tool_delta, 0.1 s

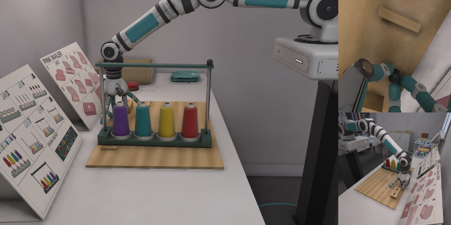R -207 444 1169, 0 100 0, -84 0 54, 17, tips 0 -16 147, 112 -36 129, 10 14 147, -10 14 147, -112 -36 129. Base. Camera 471, 0 35 94, 100 -1 0

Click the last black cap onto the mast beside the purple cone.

R500500500500500500483t500504500i500500500m498497500r502497500l500500500 B500500500
